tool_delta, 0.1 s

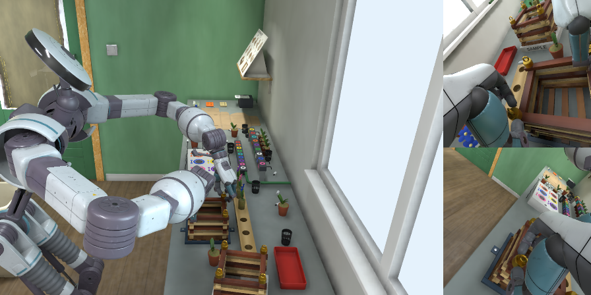R -84 859 1208, 1 100 0, -12 1 99, 14, tips 24 34 133, 26 82 135, 9 54 92. L 40 859 1343, -1 100 0, -60 0 80, 14, tips 25 -34 133, 26 -82 135, 9 -54 92. Base. Camera 976, 1 42 91, 100 -3 0

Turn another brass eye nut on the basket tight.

R500502500500501458499t500500500i500499500m500500500 L499501500501500467499t500500500i501500500m500500500 B500500500
